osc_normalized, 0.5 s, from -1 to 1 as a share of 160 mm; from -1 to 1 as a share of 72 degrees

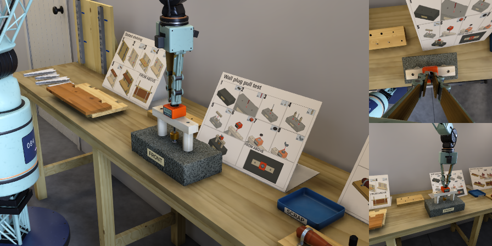R 752 -237 241, 0 0 -100, 47 -88 0, 16. Base. Camera 877 -1684 766, -6 92 -39, 100 7 1

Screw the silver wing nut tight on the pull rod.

[0.000, 0.000, 0.000, 0.000, 0.000, -0.617, 1.00, 0.000, 0.000, 0.000]
